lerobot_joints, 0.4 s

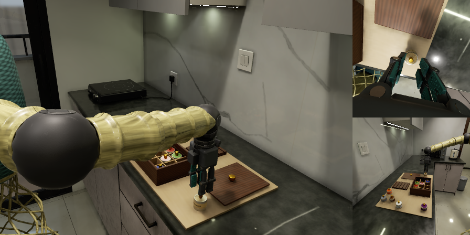R joints 104 55 65 102 95 75 -151, 750 -322 106, 1 0 -100, 27 -96 0, 36. Torso joints 717. Base. Camera 458 -1013 656, 26 88 -39, 96 -27 3
{"j1.pos": 104.3, "j2.pos": 54.5, "j3.pos": 65.4, "j4.pos": 102.1, "j5.pos": 95.1, "j6.pos": 75.4, "j7.pos": -150.6, "grip.pos": 32, "t1.pos": 717.1, "forward.pos": 0.0, "left.pos": 0.0, "turn_left.pos": 0.0}

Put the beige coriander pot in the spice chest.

{"j1.pos": 102.7, "j2.pos": 53.9, "j3.pos": 64.5, "j4.pos": 101.7, "j5.pos": 93.9, "j6.pos": 73.3, "j7.pos": -150.2, "grip.pos": 25, "t1.pos": 717.1, "forward.pos": 0.0, "left.pos": 0.0, "turn_left.pos": 0.0}
